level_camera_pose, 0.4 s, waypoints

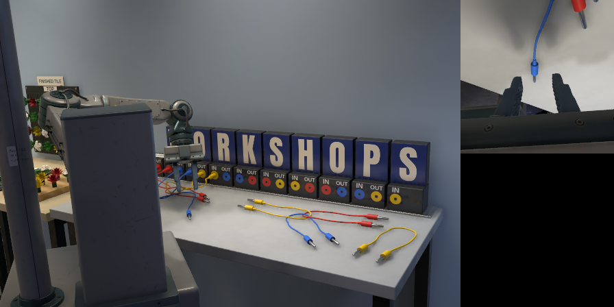R -146 416 1365, 9 89 -44, 97 1 24, 38. Base. Camera 1371, -1 23 97, 100 5 0
R463604591509589456597501524038 B500500500

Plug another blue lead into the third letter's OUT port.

R463604589505590456599501515038
